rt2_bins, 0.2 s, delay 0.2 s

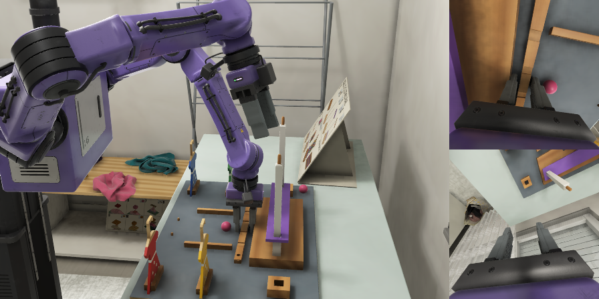R 545 -233 414, 32 -11 -94, 34 94 0, 50. L 501 48 26, 0 0 -100, -100 9 0, 30. Base. Camera 521 -1157 740, -5 93 -37, 100 5 -1

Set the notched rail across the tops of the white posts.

0 128 128 128 128 128 128 119 128 128 128 128 128 128 255 128 128 128
